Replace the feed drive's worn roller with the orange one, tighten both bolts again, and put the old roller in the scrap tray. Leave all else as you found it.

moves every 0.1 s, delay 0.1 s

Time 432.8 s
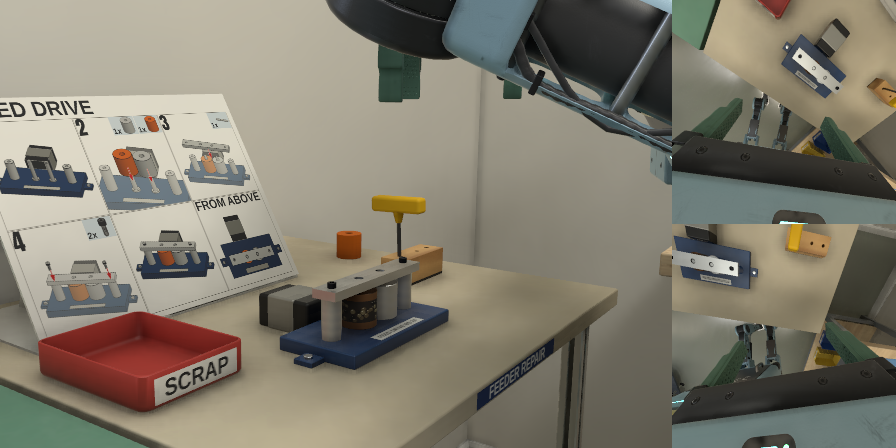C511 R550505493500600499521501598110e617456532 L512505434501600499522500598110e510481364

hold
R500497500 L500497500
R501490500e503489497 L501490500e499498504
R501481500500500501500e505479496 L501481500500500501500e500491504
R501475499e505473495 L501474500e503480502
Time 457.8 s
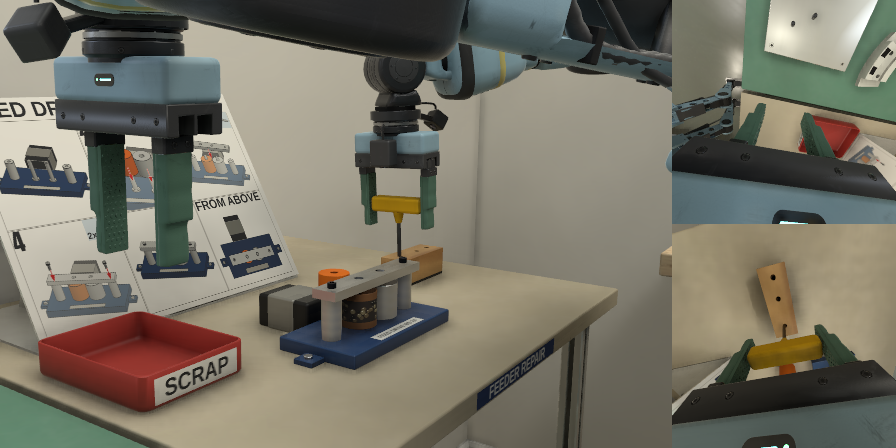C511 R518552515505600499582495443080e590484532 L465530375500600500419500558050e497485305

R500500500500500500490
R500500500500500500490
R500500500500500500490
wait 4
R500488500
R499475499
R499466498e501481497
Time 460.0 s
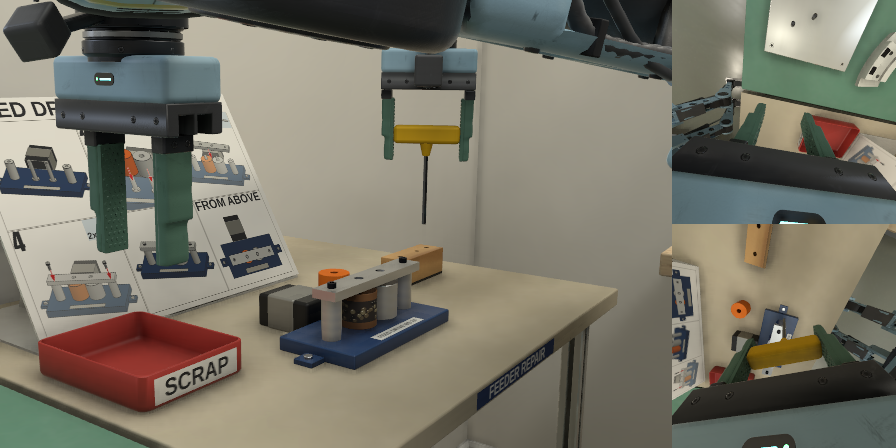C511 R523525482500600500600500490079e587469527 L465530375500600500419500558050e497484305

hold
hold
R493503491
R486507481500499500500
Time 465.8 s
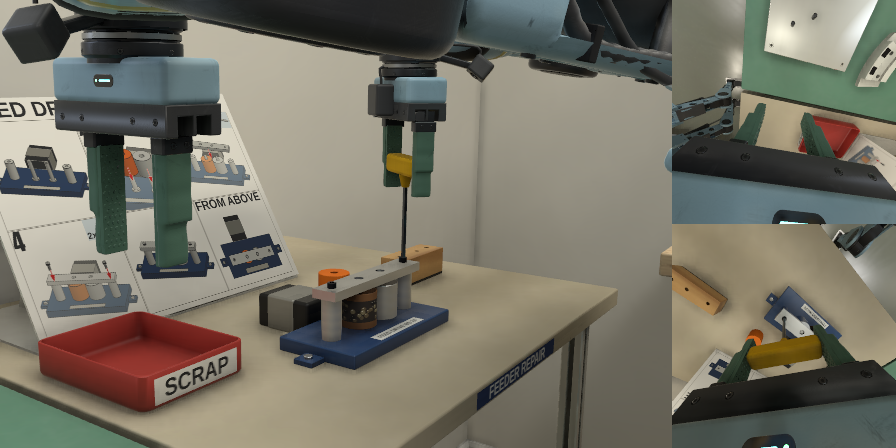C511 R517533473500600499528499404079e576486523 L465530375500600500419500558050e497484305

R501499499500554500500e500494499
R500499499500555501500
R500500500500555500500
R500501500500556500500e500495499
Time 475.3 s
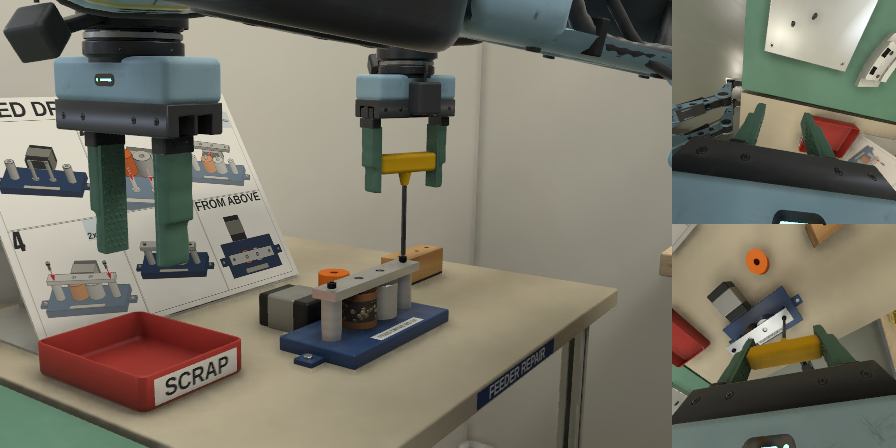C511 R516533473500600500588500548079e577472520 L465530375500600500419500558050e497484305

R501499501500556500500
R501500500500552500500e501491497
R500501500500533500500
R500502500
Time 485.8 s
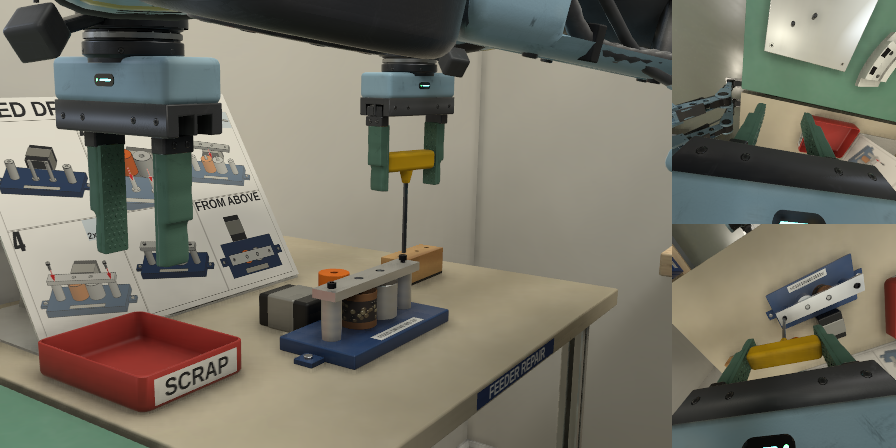C511 R517532472500600500421500439079e576481522 L465530375500600500419500558050e497484305

R499500499500556500500e501493499
R499500499500555500500
R499499500500555500500
R500500500499556500500e503494501
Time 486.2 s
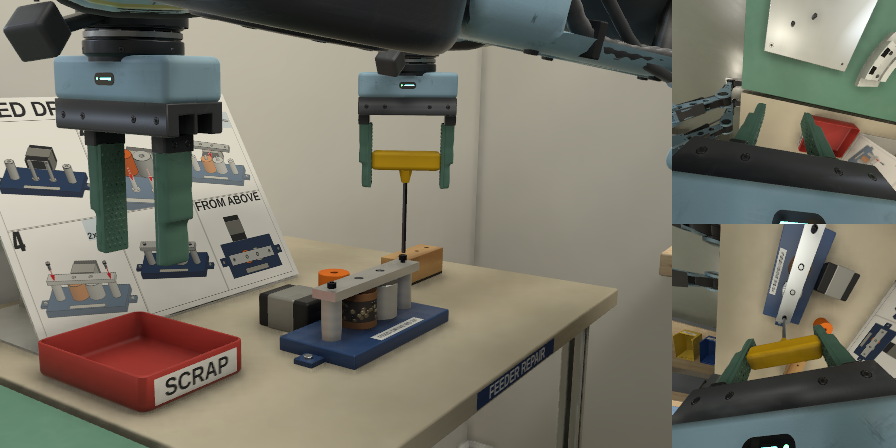C511 R516532472500600500401500516079e576478522 L465530375500600500419500558050e497484305

R500500500499556501500
R500500500500556500500
R500500500500556500500e500493498
R499500500500556500500
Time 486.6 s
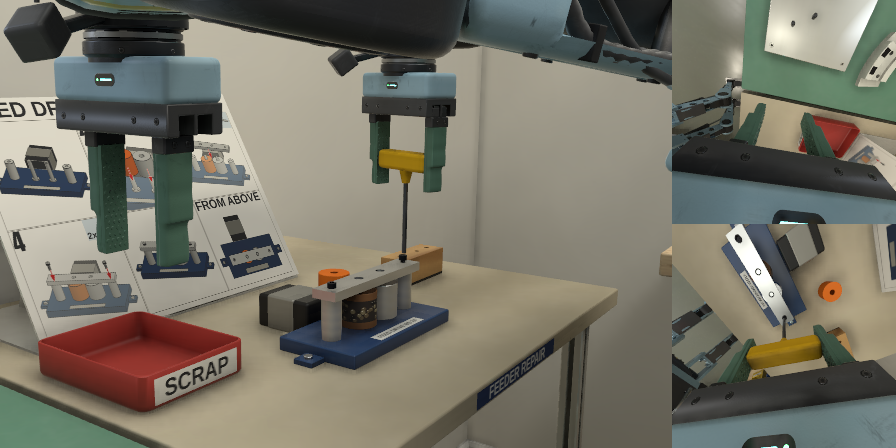C511 R516532472500600500446500584079e577476521 L465530375500600500419500558050e497484305

R499500500499555500500e501491498
R499500501499555500500
R500499501500556500500
R501500501500556500500e500493498
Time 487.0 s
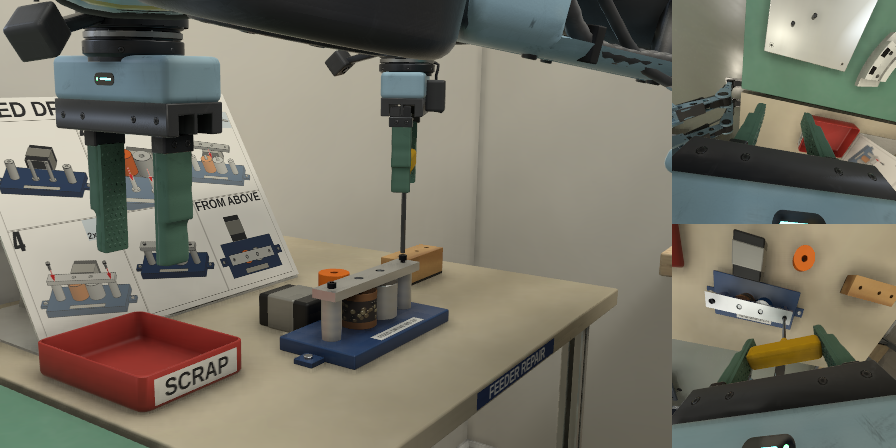C511 R516532473500600500524500597079e577472521 L465530375500600500419500558050e497485305

R500500500500556500500
R500500500499556500500e501491497
R500500501499556500500
R500499501500555500500e501489496
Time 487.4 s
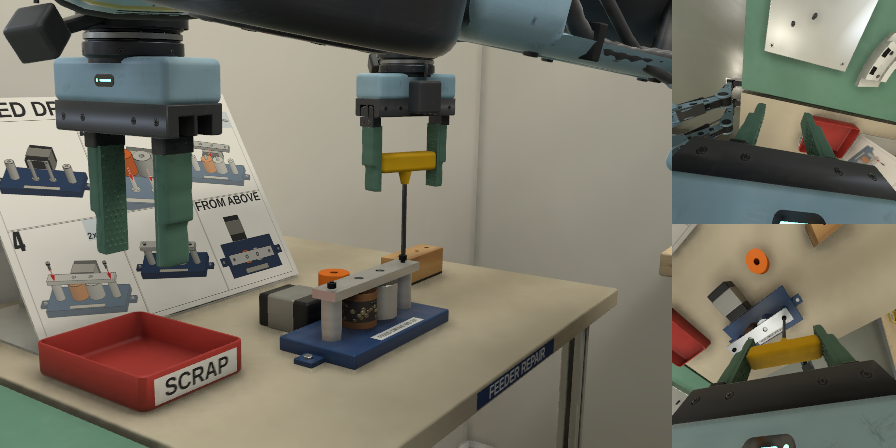C511 R516532473500600500588500547079e578469520 L465530375500600500419500558050e497484305

R501500500500555500500
R501500500500552500500
R500501500500533500500
R500503501500512500500
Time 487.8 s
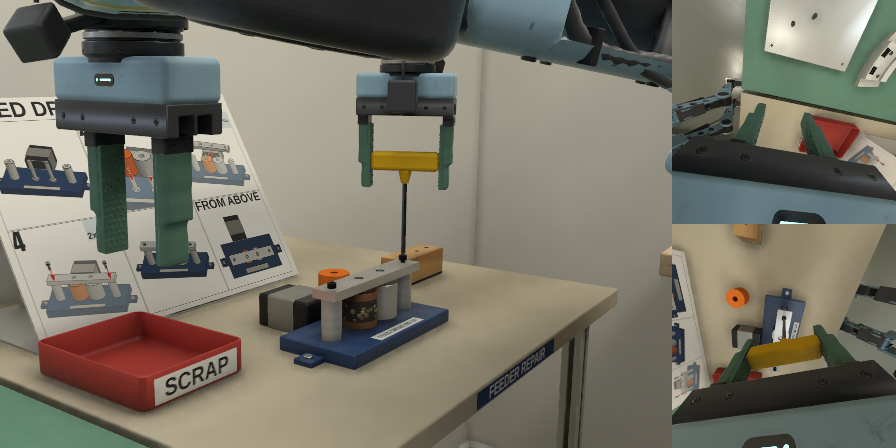C511 R516532473500600500596500473079e578465519 L465530375500600500419500558050e497485305

R500504500
R500504500
hold
hold
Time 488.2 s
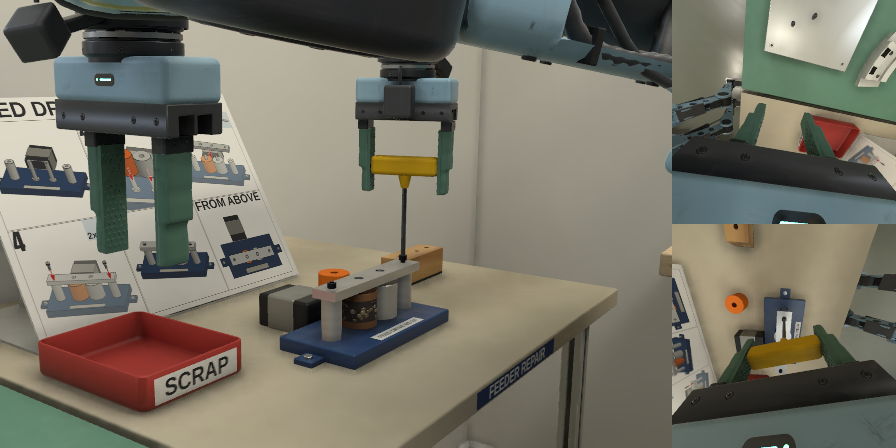C511 R516533473500600500595500469079e578466519 L465530375500600500419500558050e497485305

R500501500500478500500e500500500
R500501500501455500500
R500501500501445500500
R499501500500444500500e499511504
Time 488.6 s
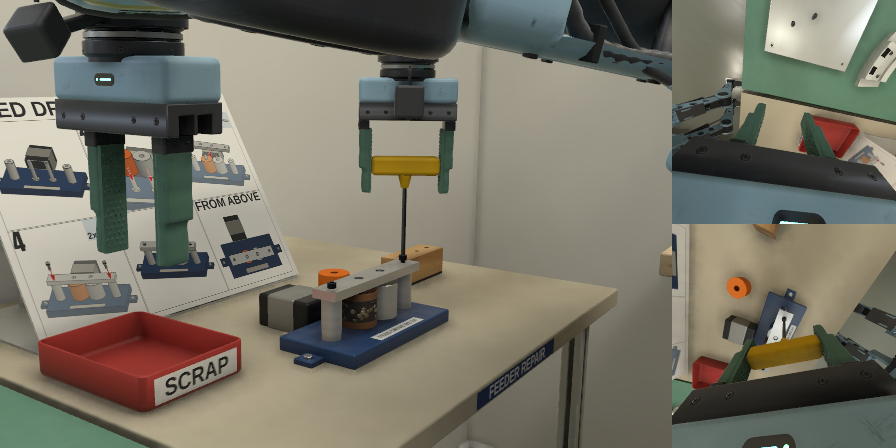C511 R516533473500600500599500511079e578466519 L465530375500600500419500558050e497484305

R499501500500444500500
R500501500500444500500e498509502
R500501500500444500500
R500501500500444500500e499508502
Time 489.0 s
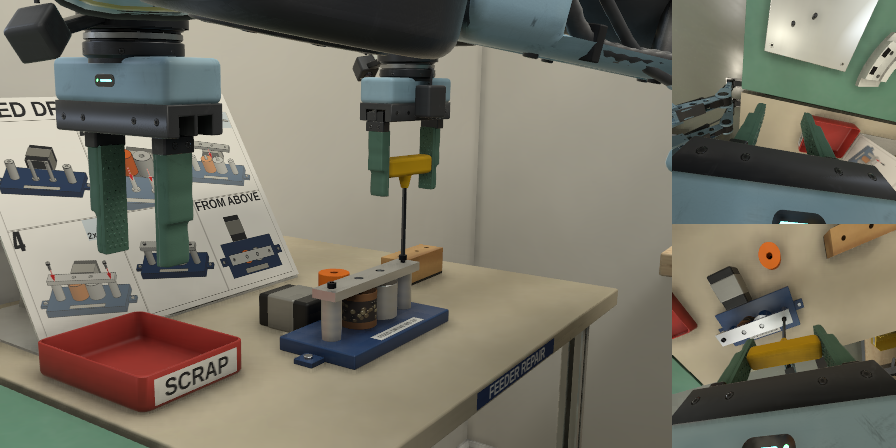C511 R516533473500600500559500581079e577471520 L465530375500600500419500558050e497484305

R500501499500445500500
R500501499500445500500
R500501499501444500500e498508501
R501501499500444500500
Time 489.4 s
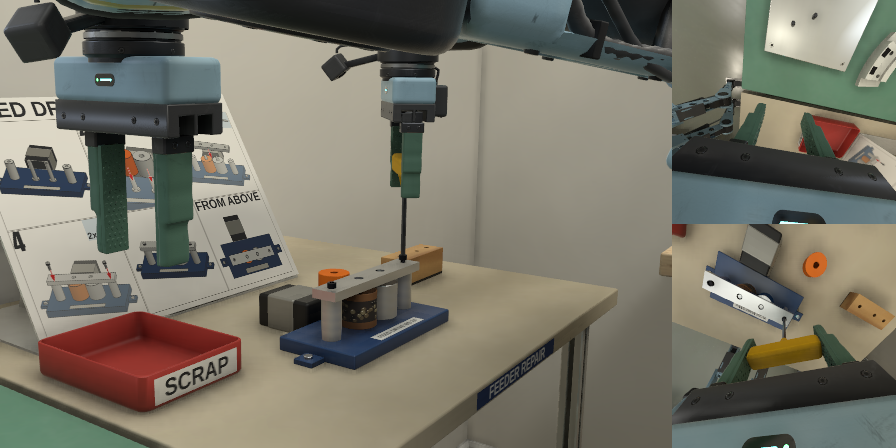C511 R516533472500600500481500598079e577474521 L465530375500600500419500558050e497484305

R501501500500444500500e499506501
R501501500500444499500
R501501500501444499500e499504500
R501501500501444500500
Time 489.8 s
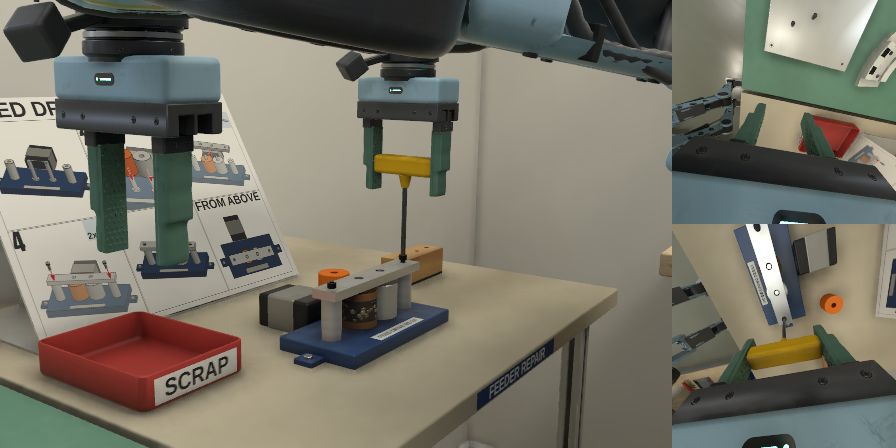C511 R516533472500600500415500552079e577477522 L465530375500600500419500558050e497484305

R501501500500445500500
R501501500500445499500e499507501
R501501500500444499500
R501501500501444499500e499504500
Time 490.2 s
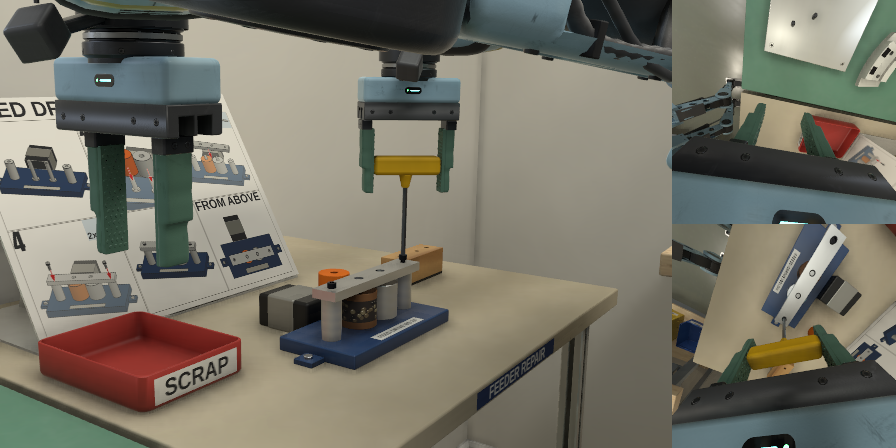C511 R516533472500600500404500473079e577480522 L465530375500600500419500558050e497484305

R501501501501444500500
R501502501500444500500e500504501
R500502501500444499500
R500502501501444499500
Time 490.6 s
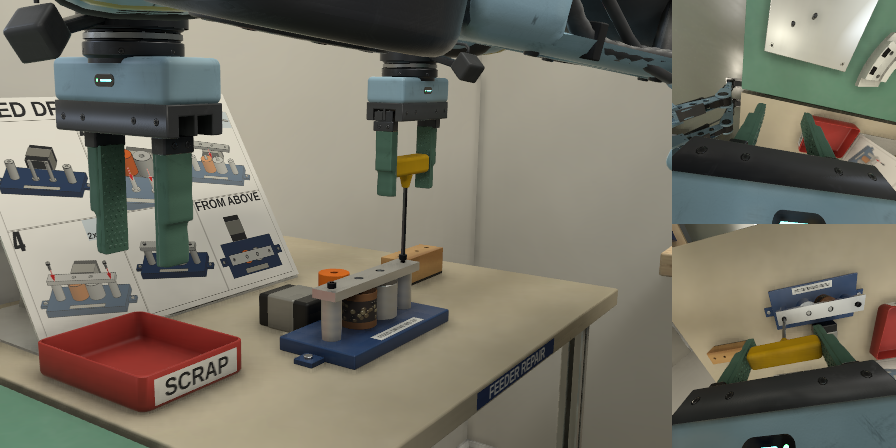C511 R516533472499600500455499411079e577482523 L465530375500600500419500558050e497484305

R500502501501445499500e499505500
R500501501500448500500
R500498501500467500500
R500494500500492500500
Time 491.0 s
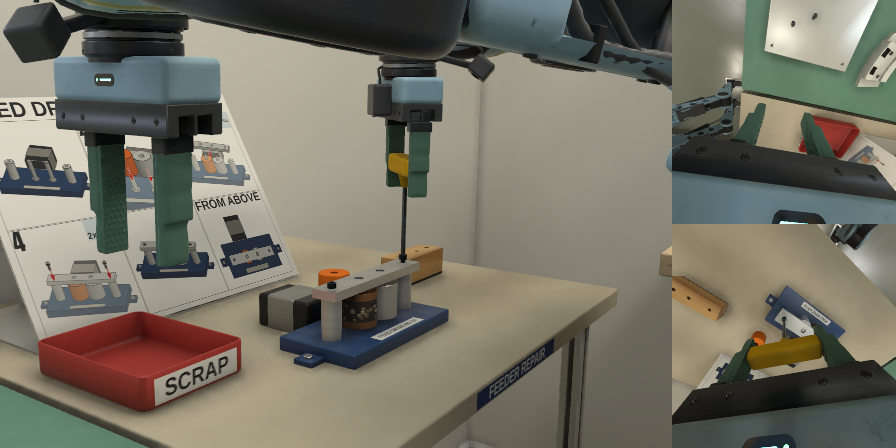C511 R516533473500600500529500404079e576484523 L465530375500600500419500558050e497484305

R500494500500521500500e501490499
R500496500500543500500
R500499500500554500500
R500500500500556500500
